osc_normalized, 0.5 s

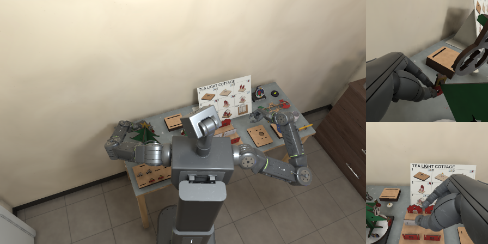R 372 -312 1218, -6 64 -77, 100 9 0, 8, tips 12 25 105, 13 54 106, 5 37 62, -8 34 55, -18 33 50. L 510 283 892, -17 -74 -66, -98 22 1, 0, tips 12 -33 106, 13 -48 106, 6 -37 56, -9 -35 50, -18 -34 46. Base. Camera -555 143 2436, 59 -5 -80, -1 -100 5

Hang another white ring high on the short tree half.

[0.000, 0.000, 0.000, 0.000, 0.000, 0.000, 0.80, 0.000, 0.000, 0.000, 0.000, 0.000, 0.000, 0.000, 0.000, 0.000, 0.000, 0.000, 0.000, 0.000, 0.000, 0.000, 0.000, 0.000, 0.000, 0.000, 0.000, 0.000, 0.77, -0.002, 0.053, -0.005, -0.007, -0.040, -0.005, 0.000, -0.003, 0.017, 0.001, 0.001, 0.011, -0.003, 0.000, 0.006, 0.000, 0.000, 0.000]
